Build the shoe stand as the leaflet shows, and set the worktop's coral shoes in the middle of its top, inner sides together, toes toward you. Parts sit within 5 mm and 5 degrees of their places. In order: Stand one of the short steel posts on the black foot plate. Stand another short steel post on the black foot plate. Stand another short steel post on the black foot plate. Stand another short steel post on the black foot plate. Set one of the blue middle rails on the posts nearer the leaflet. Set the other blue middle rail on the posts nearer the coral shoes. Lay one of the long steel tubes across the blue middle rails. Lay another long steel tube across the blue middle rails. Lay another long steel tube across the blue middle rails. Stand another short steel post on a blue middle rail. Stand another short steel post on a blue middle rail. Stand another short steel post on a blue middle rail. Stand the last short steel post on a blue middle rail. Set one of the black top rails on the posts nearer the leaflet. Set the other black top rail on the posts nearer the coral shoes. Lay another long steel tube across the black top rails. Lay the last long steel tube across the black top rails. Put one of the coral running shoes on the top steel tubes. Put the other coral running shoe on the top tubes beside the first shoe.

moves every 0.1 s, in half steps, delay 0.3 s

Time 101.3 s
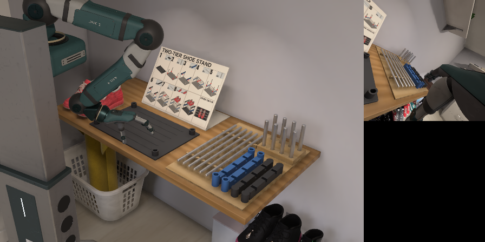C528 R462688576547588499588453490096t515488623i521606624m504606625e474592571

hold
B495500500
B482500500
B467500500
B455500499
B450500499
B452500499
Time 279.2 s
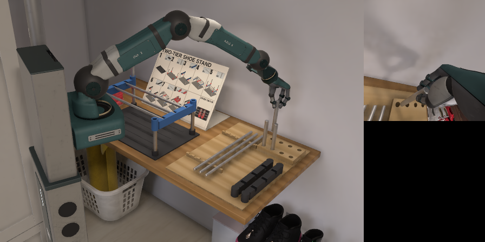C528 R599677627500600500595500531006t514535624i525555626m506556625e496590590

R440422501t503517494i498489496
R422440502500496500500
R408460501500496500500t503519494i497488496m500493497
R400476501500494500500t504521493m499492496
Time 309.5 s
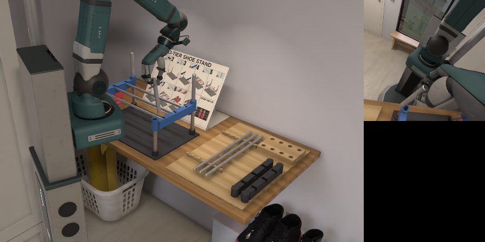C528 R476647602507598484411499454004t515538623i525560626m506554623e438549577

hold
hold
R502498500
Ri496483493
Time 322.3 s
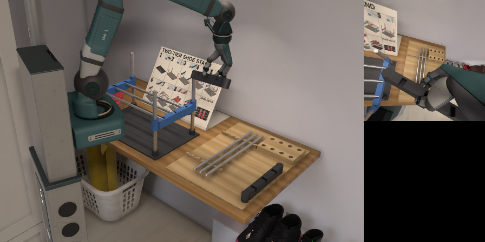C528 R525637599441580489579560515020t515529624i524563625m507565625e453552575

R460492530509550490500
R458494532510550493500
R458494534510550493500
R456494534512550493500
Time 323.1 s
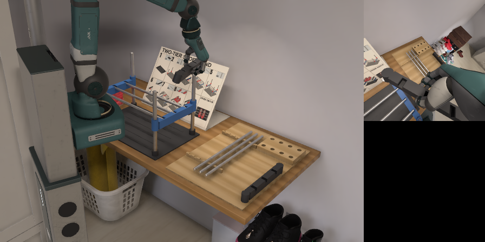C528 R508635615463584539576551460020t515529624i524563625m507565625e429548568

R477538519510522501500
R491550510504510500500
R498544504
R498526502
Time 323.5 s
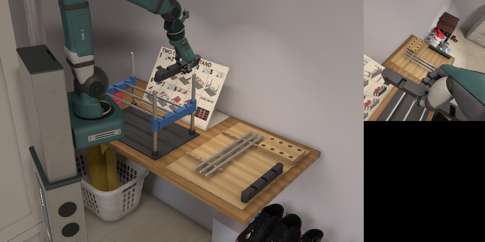C528 R500638622480579558563555445020t515529624i524563625m507565625e419548563

R498510500
hold
Rt503518495m498489495
hold
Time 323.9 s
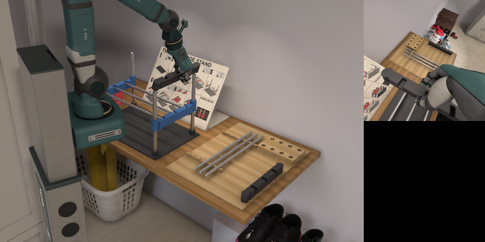C528 R500646623482579559561556445020t515529624i524563625m507565625e422548565

hold
hold
hold
R502500498
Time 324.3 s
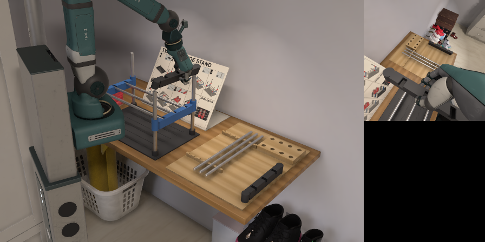C528 R500646623481579559562556445020t516529624i524564625m506565625e422548565

hold
hold
Rt501518494m500490496
hold
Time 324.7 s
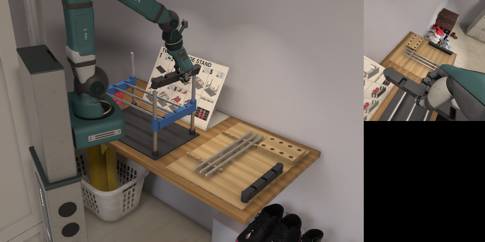C528 R500646623482579559562556445020t516529624i524564625m505565625e422548565

hold
R500502498500496496500
R500502498502492494500
R500504498
R500506500500498498500
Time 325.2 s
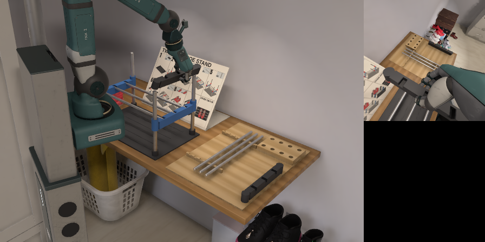C528 R500646623482579559562556445020t516529624i524564625m506565625e422548565

R500508500t500518495
R498508500
R498506500
R500504500
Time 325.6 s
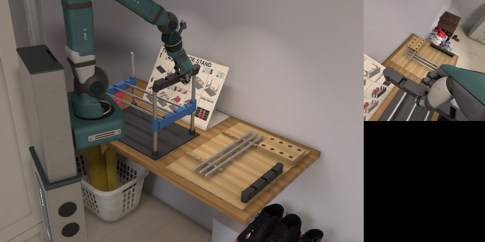C528 R500647623482579559565554447020t516529624i524564625m506565625e422548565

R498502502
R494502506
R492500506
R492500506500500502500
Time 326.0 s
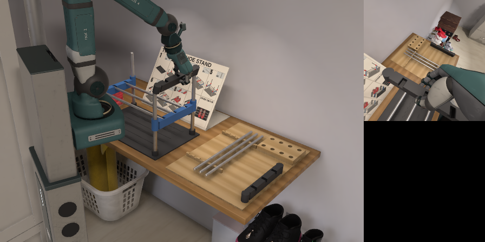C528 R500648623482579559565554447020t515529624i524563625m506565625e422548565

R496504506
R498508502
hold
hold
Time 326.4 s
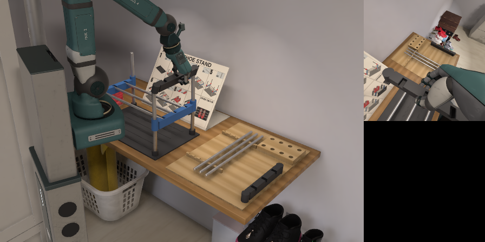C528 R498649624481579559565555447020t515529624i524563625m506565625e422548565

R500500500t500514496i499492497m500492497
R500498502t500505499i500497499m500497499
R500492500t500499500i500501500m500501500
R500488500t500497500i500503500m500503500
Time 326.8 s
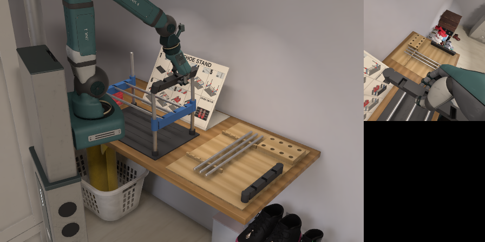C528 R498650624481579559565555447020t515529624i524563625m506565625e423548565

R502484500t500497500i500503500m500503500
R502484500i500502500
R496490502t500499500i500503500
R492498506502500500500
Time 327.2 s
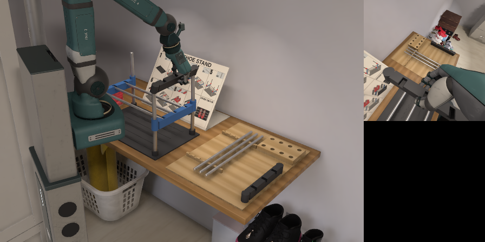C528 R498648624481579559565555447024t515527624i525565625m506567625e422548565

R489500509i499501500
R489500509
R489500509
R489500509
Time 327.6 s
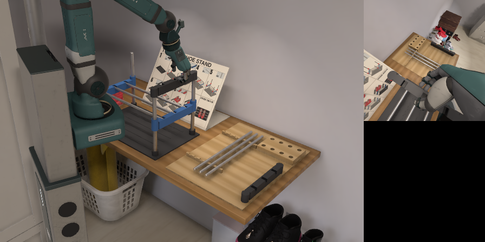C528 R497646624481578559565555448029t515525624i525569625m506569625e421548564

R489500509500500500500
R491500510
R494500506500500500500
R498500502m501500500
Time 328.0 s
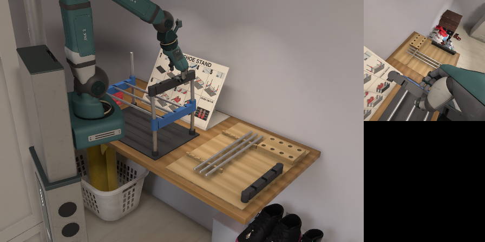C528 R495646626481578560565556448029t515525624i524569625m506569625e420548563

R504502496
R510502493
R519498485498502500500
R525492477498502498500
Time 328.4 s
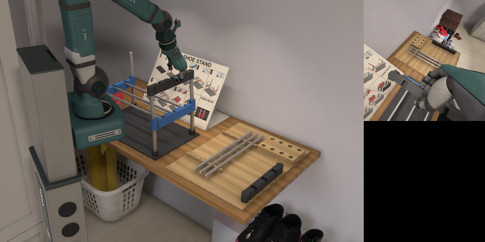C528 R494646627481577560565556449029t515525624i524569625m506569625e420548563

R521474481498500498500
R513460489
R506470494
R502486498
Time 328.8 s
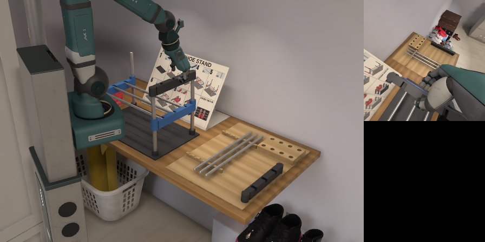C528 R498646624482578559565555447029t515525624i524569625m507569625e421548564

hold
hold
hold
R515502483500506500500t500497500i500503500m500503500
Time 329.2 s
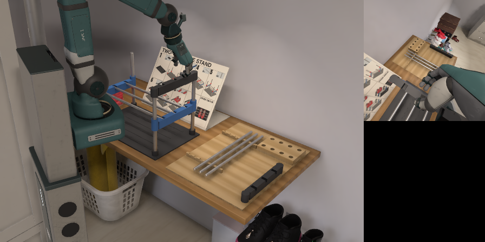C528 R499640623482579559565554447029t515525624i524569625m507569625e418548562

R534506466500512500500
R551512451498514500500t500497500
R563516439496510500500
R563522441490492499500
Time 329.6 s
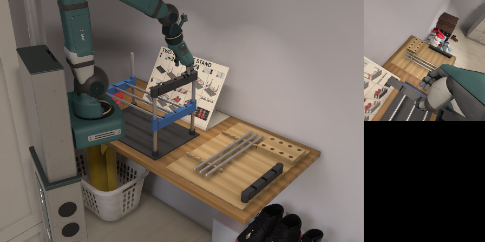C528 R502640621484579559563554445032t515524624i524570625m507570625e419548563

R559530447484470501500
R550532455482458501500
R546530460484452501500
R540528466484450501500
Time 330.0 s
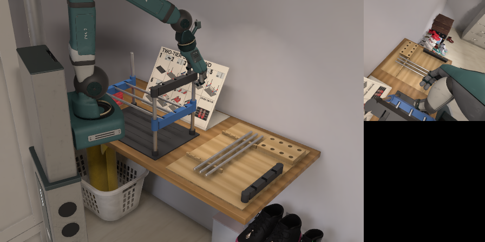C528 R514644609483582555564551443035t515522624i524572625m507572625e426547567

R538530468486450503500
R538530468486452503500
R538528470488452503500
R535528472488450503500
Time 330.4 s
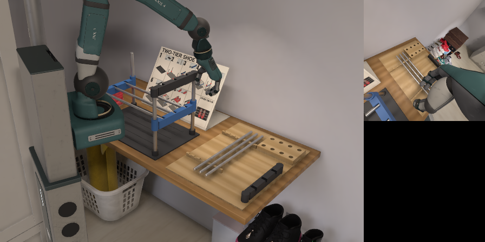C528 R523651601465587534580547463035t515522624i524572625m507572625e440549571

R533528474490450503500
R533528474490450503500
R531528474492448504500
R531528474492448506500
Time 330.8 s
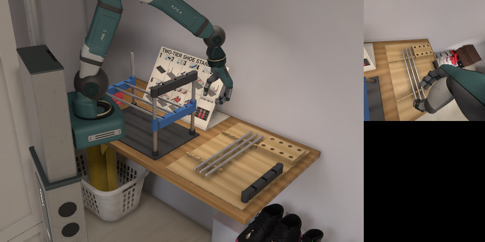C528 R530657594453588511588548491035t515522624i524572625m507572625e453552573

R531528474492450506500
R531528474494450504500
R529528473494450504500
R529526473496450506500
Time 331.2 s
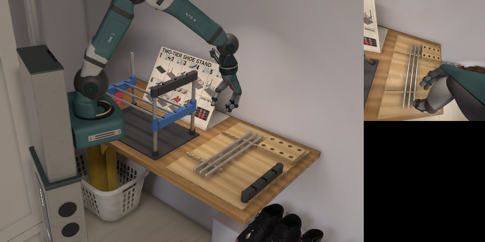C528 R537663587451586486583551522035t515522624i524572625m507572625e464557573

R529526473496448506500
R529528475496448506500
R527528473498448506500
R527528473498448506500
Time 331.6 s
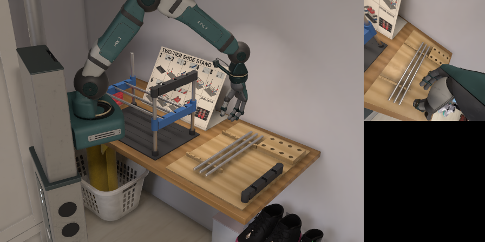C528 R544669581457583464567556549035t515522624i524572625m507572625e474562573

R527526473498450506500
R528526471500450506500
R528526471500448506500
R528528471502448506500
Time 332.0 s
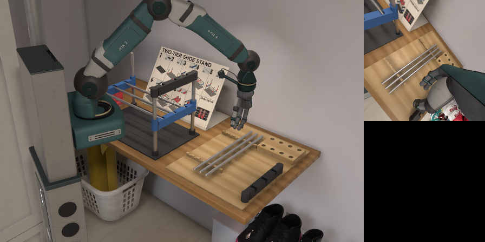C528 R551675574470580448541560569035t515522624i524572625m507572625e482568573

R528528471502450506500
R528528469502448506500
R528526469504448504500
R528526469504450506500
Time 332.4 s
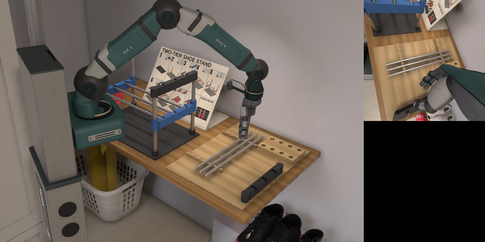C528 R558681567489579440508561579035t515522624i524572625m507572625e489575571

R528526469504450506500
R530528467506448506500
R530528467506448506500
R528532467508450506500
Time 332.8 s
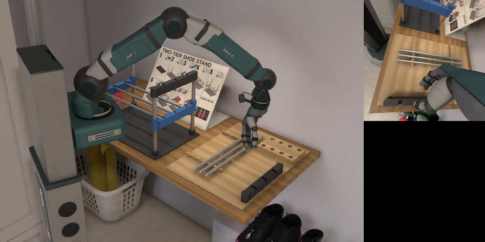C528 R565687561508581442475558577035t515522624i524572625m507572625e495582569

R528538469508454504500
R521552479506466504500
R511562489504480502500
R504556496
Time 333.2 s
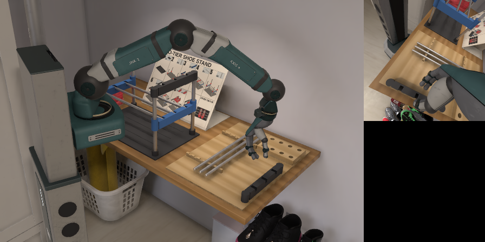C528 R572694554524584452444553564035t515522624i524572625m507572625e500590565

R502542500500498498500
R500522500
hold
hold
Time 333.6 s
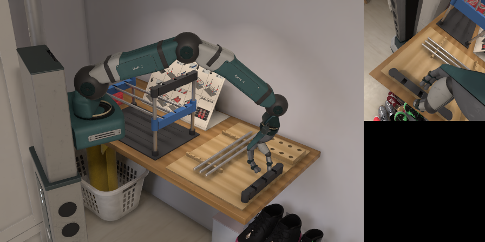C528 R575706551529586458435550557035t515522624i524572625m507572625e505600563

hold
hold
R498516500
R498530500
R498536498
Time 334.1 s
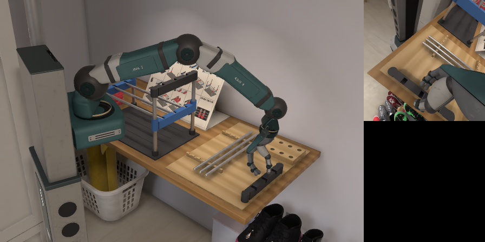C528 R575708551530586458435551557035t515522624i524572625m507572625e505601563

R500536498
R500534500
R500528502
R498516500
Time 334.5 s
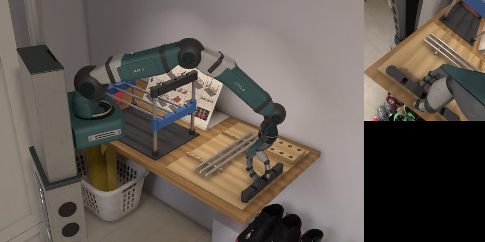C528 R574714551529586458435550557035t515522624i524572625m507572625e507604563

R500504500
R500500500
hold
Rt500505500i500495500m500495500
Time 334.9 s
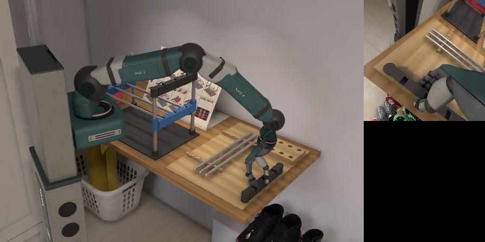C528 R574719551529586458436550557035t515522624i524572625m507572625e508608563

hold
Rt500505500i500495500m500495500
Rt500499500i500495500m499500500
Rt500504499i500498499m499497499
Rt501513497i499495499m499494498
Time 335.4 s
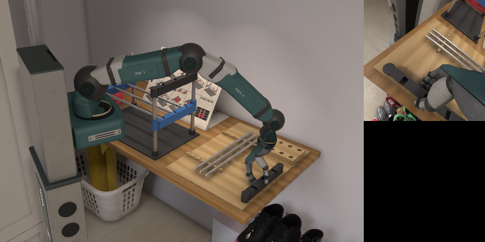C528 R574719551530586458436551557029t515525624i524568626m507569626e508608563

Rt502521494i499492497m500490496
Rt502520494i499491497m500490496
Ri499490497m500490496
hold
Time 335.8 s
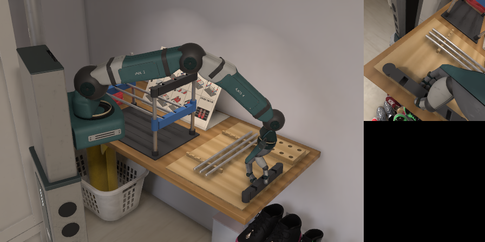C528 R574719551530586458436551557023t515528624i524566625m506567625e508608563

R500498500
R500486500
R500472500
R500460500
